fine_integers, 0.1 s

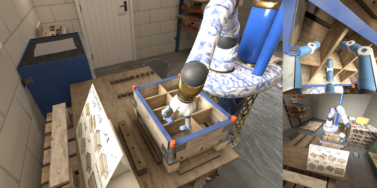R 513 252 337, -2 -22 -98, -1 -98 22, 54, tips 0 -35 146, 30 18 146, -30 18 147. Base. Camera 802 624 823, -28 -75 -60, -92 38 -4
51288,25200,33697,29197,-129,-282,5402,0,-3476,14646,3013,1790,14643,-3040,1779,14652,0,0,0

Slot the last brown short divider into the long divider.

50893,25022,37269,29197,-151,-304,8686,0,-5276,14646,4613,2690,14643,-4840,2779,14652,-2,3,0
